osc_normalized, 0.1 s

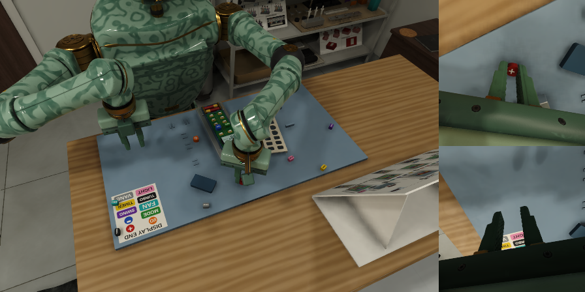R 467 -180 893, 0 0 -100, 13 99 0, 26. L 651 49 829, 0 -1 -100, -65 -76 0, 15. Base. Camera 989 -180 1468, -57 27 -78, 42 91 0

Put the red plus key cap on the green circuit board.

[0.000, 0.000, 0.000, 0.000, 0.000, 0.000, 0.53, -0.002, 0.000, 0.022, 0.000, 0.000, 0.000, 0.86, 0.000, 0.000, 0.000]
